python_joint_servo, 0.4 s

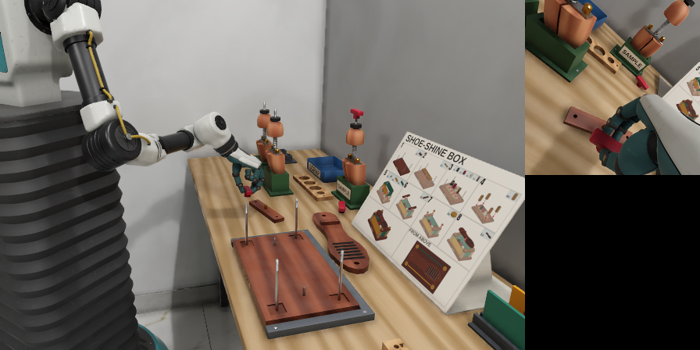R joints -18 28 105 -4 -63 56, 346 -425 83, 0 0 -100, 75 -66 0, 15, tips 15 32 124, 24 62 126, 6 62 125, -10 41 57, -22 42 51. Torso joints 453. Base. Camera -636 -1089 536, 80 50 -33, 53 -85 -1
arm.servo_j([-0.306, 0.483, 1.832, -0.066, -1.097, 0.984])
arm.gripper.move(0.015)
arm.move_thumb(0.015, 0.032, 0.124)
arm.move_index(0.024, 0.062, 0.126)
arm.move_middle(0.006, 0.062, 0.125)
arm.move_ring(-0.010, 0.041, 0.057)
arm.move_little(-0.022, 0.042, 0.051)
torso.move(0.453)
base.move(0.000, 0.000, 0.000)

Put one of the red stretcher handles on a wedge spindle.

arm.servo_j([-0.100, 0.472, 1.911, -0.012, -1.366, 0.886])
arm.gripper.move(0.000)
arm.move_thumb(0.017, 0.048, 0.119)
arm.move_index(0.023, 0.054, 0.123)
arm.move_middle(0.006, 0.054, 0.121)
arm.move_ring(-0.010, 0.043, 0.056)
